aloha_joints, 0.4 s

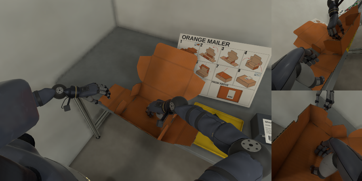R joints 82 27 -111 84 -73 31 144, 529 -19 877, 1 0 -100, 17 98 0, 37, tips 14 21 123, 20 73 124, 4 73 125, -13 74 122, -28 76 110. L joints -2 64 -20 108 110 -22 -57, 481 261 913, 33 -36 -87, -64 60 -49, 46, tips 15 -16 125, 21 -77 125, 4 -77 126, -13 -78 121, -27 -80 109. Torso joints 755. Base. Camera 111 -223 1675, 51 37 -78, 51 -86 -7
[-0.038, 1.111, -0.355, 1.884, 1.917, -0.392, -0.988, 0.48, 0.015, -0.016, 0.125, 0.021, -0.077, 0.125, 0.004, -0.077, 0.126, -0.013, -0.078, 0.121, -0.027, -0.080, 0.109, 1.423, 0.471, -1.932, 1.472, -1.279, 0.545, 2.514, 0.38, 0.014, 0.021, 0.123, 0.020, 0.073, 0.124, 0.004, 0.073, 0.125, -0.013, 0.074, 0.122, -0.028, 0.076, 0.110, 0.755, 0.000, 0.000, 0.000]

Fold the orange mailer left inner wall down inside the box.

[0.339, 1.186, -0.643, 1.862, 1.340, -0.514, -0.176, 0.40, 0.015, -0.019, 0.124, 0.021, -0.075, 0.125, 0.004, -0.076, 0.126, -0.013, -0.075, 0.122, -0.027, -0.077, 0.109, 1.394, 0.469, -1.928, 1.453, -1.269, 0.544, 2.484, 0.23, 0.015, 0.025, 0.123, 0.021, 0.072, 0.125, 0.004, 0.072, 0.125, -0.013, 0.074, 0.122, -0.028, 0.077, 0.110, 0.754, 0.000, 0.000, 0.000]
